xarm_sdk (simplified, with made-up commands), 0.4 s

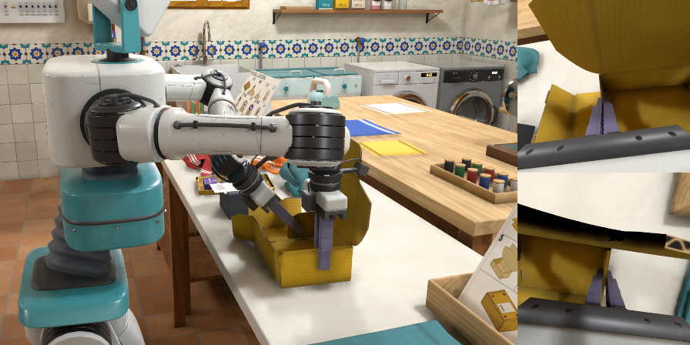R 453 -140 51, 1 1 -100, -5 -100 -1, 9. L 480 86 36, 68 0 -73, 0 -100 0, 2. Base. Camera 0 -1149 578, 28 91 -29, 96 -29 1
right.set_servo_cartesian([452.8, -140.0, 50.6, -179.7, -0.6, -2.6])
right.set_gripper_position(61)
left.set_servo_cartesian([480.4, 85.6, 36.2, -179.7, -43.2, -0.4])
left.set_gripper_position(15)
base.move(0.0, 0.0, 0.0)

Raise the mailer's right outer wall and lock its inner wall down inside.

right.set_servo_cartesian([451.4, -142.8, 44.2, -180.0, -0.2, -2.5])
right.set_gripper_position(55)
left.set_servo_cartesian([479.8, 83.5, 34.3, -179.7, -42.4, -0.9])
left.set_gripper_position(174)
base.move(-0.1, 0.0, 0.0)
